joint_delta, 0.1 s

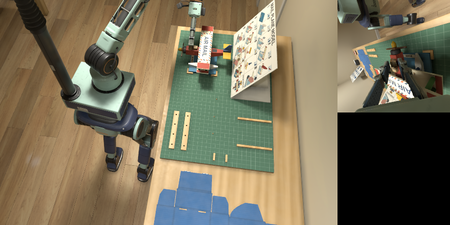R joints 25 52 -4 72 -22 96 59, 372 -312 994, -72 -9 -69, 68 10 -73, 28. Torso joints 378. Base. Camera -706 -512 2176, 48 14 -87, 27 -96 -1

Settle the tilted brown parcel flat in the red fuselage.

R500500500500500500500486 B500500500
